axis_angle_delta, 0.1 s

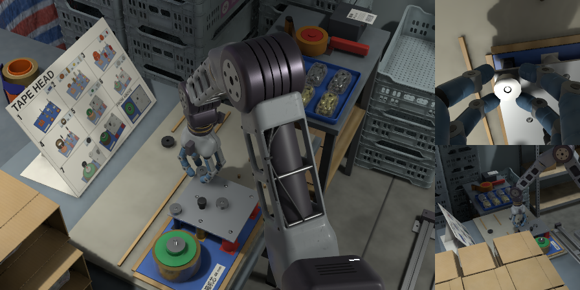R 703 -321 106, 1 0 -100, -99 11 -1, 25, tips 19 -21 146, 18 20 147, -18 17 146, -18 -17 147. Base. Camera 232 488 1169, 32 -61 -72, -89 -46 0

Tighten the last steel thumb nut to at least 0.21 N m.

position: 0.0 0.0 0.1; rotation: -0.01 0.02 1.00 29.0; gripper: 2.4; thumb: 0.0 0.1 0.1; index: 0.0 -0.1 0.0; middle: 0.0 0.0 0.1; ring: 0.0 -0.1 0.0
base: 0.0 0.0 0.0
